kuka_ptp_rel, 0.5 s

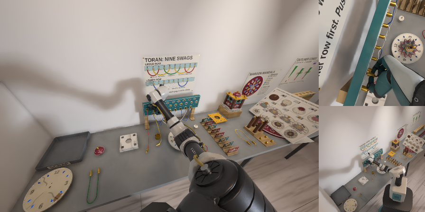R joints 35 37 82 31 -100 131, 554 -493 208, 66 35 -66, -39 -59 -71, 2, tips 18 34 106, 18 57 108, 7 45 62, -10 43 56, -22 42 51. Torso joints 417. Base. Head -45 35. Camera 56 -68 717, 58 -58 -58, -71 -71 0

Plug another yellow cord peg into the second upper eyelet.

PTP_REL {A1 -1.92, A2 0.76, A3 2.95, A4 1.18, A5 -0.63, A6 1.67}
GRIP(6.7)
SET_thumb({thumb_x -0.8, thumb_y -11.5, thumb_z 3.7})
SET_index({index_x -2.4, index_y 12.7, index_z 4.7})
